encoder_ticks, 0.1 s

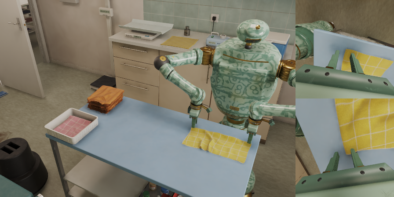R joints 103 45 -121 127 -127 77 -33, 366 -186 30, 1 0 -100, 99 11 1, 37. L joints 87 40 -103 127 -139 95 152, 353 142 28, 0 0 -100, 100 1 0, 34. Torso joints 300. Base. Camera 1611 196 1001, -74 -42 -52, -49 87 -2
3224,2555,666,3497,598,2928,1677,37,3040,2508,870,3495,471,3124,3777,34,300,0,0,2048

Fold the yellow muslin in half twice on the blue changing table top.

3213,2550,659,3488,586,2920,1673,37,3030,2510,866,3491,460,3116,3779,34,300,0,0,2048
